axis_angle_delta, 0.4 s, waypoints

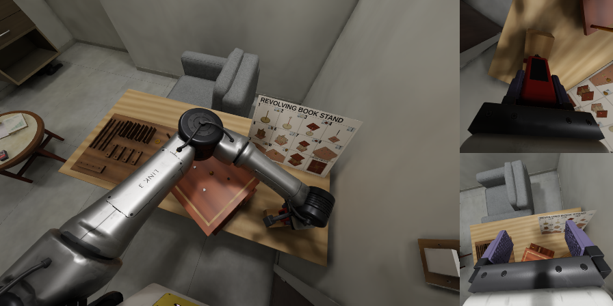R 647 30 726, 64 0 -77, 0 -100 0, 94. L 340 -159 187, 0 0 -100, 92 39 0, 42. Base. Head 17 63. Camera 220 19 765, 43 13 -89, 30 -95 0

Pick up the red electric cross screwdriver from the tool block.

right position: 0.0 0.0 0.0
left position: 0.0 -0.1 4.8; rotation: -0.44 0.90 0.02 0.4; gripper: 3.2
